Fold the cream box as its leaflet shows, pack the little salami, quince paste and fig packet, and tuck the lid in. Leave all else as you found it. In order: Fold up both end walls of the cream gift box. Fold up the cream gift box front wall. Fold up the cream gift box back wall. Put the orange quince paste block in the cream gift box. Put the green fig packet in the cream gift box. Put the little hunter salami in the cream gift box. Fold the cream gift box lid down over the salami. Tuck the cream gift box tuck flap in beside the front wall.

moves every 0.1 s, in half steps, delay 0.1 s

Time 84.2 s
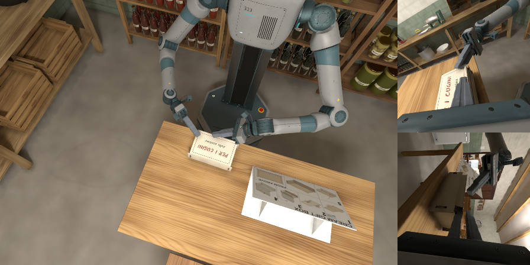C565 R506799385557510418494401484013e465785524 L525796384419557511530525592000e663761396

R448482565512500493500 L501516502
R446476552526500484523 L501530502
R448472540536500478500 L501536502
R450470535540500476512 L502534499
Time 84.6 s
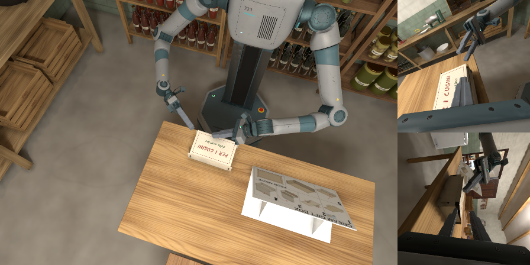C565 R497796395558514419489404475038e458778533 L525799385419557511530526592000e662762396

R455472533540500476500e408412505 L503522501
R462472528536500478500e421416500 L503510501
R476480519526500484500e448442497
Re477474497
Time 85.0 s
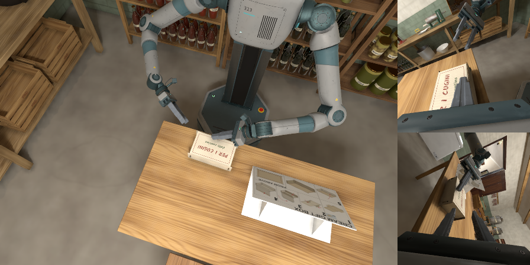C565 R489792400560524424476415454050e441763535 L525802384418557511530526592000e662764398

R499496503
hold
hold
R492490506512500493513 L503480503
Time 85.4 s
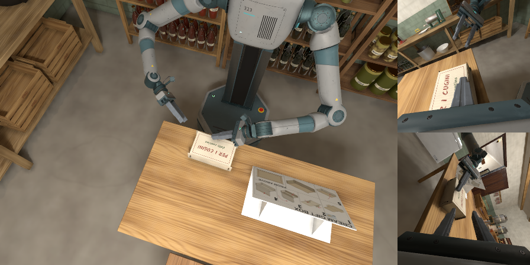C565 R488791401561526425474417451050e438760535 L525802384418556511530526592000e662764398

R480482509526500484525 L505454507
R472474510536502478500 L507426516
R474472509540502476513 L517414523502498499533
R477472508540500476500 L555430520509488496500
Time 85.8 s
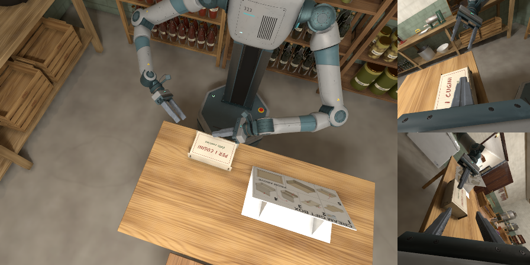C565 R484788402563532429465430437088e431751533 L526792386419557511530525592015e664761396

R480472504540500476512 L595452508517478495540
R479472503540500478500 L626472499525468493534
R484472503537500479500 L636478497528466494540
R487480501527500486500 L636480497528464494533
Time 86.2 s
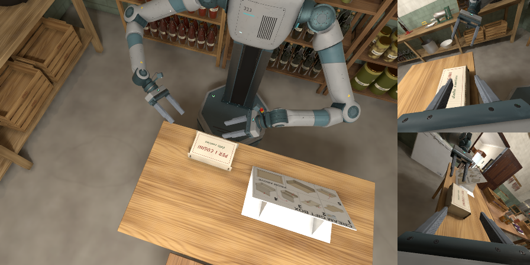C565 R480783402568538438456453423100e425742528 L544786387420559504515512598096e681756401

L627482496525468493500e615444543
L589486498517478495500
R501498502 L546492500
hold
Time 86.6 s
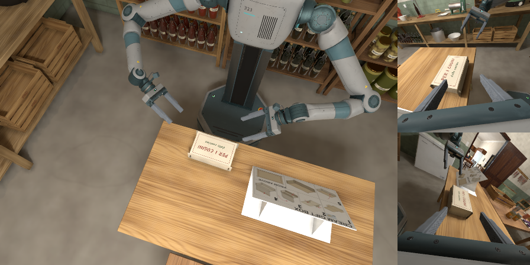C565 R480782402570540440455459421100e425740526 L561783386421562499500501600100e695750406

hold
L501498502500500500500
hold
hold
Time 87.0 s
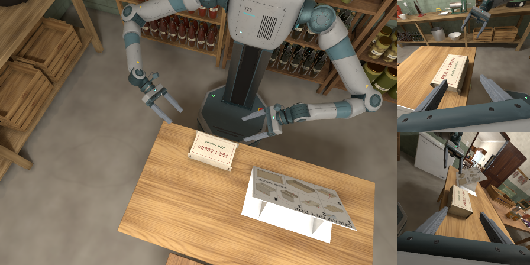C565 R479782402570540440455459421100e425741526 L561783386421562499500500600100e697749407

hold
hold
hold
hold
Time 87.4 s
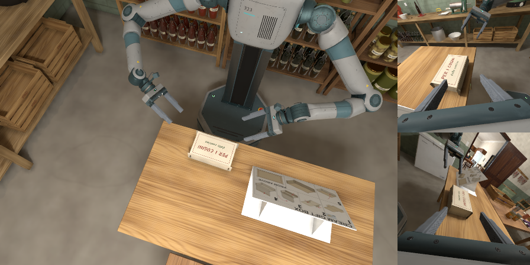C565 R479782402570540440455459421100e425740526 L561783386421562499499500600100e697749407

hold
hold
hold
hold
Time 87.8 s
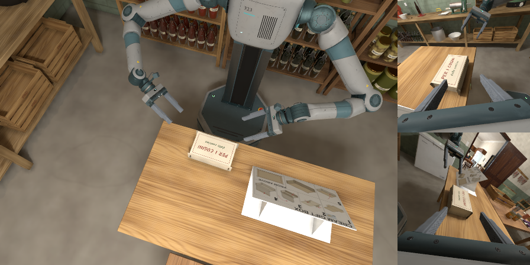C565 R479782402570540440455459421100e425741526 L561783386421562499499500600100e697749407

done
